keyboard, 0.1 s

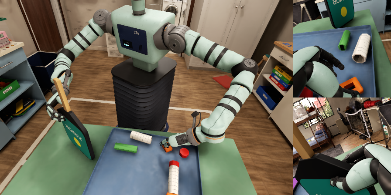R -278 413 400, 74 34 -58, -62 0 -79, 8, tips 13 28 105, 18 48 105, 2 49 105. L 117 549 396, -21 86 46, 91 0 41, 32, tips 13 -9 105, 13 -70 106, 5 -37 63. Base. Camera 599, 3 62 79, 100 -5 0

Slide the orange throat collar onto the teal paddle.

R> x8 index 1 -1 -1 middle 0 -1 -1 L> f6 q1
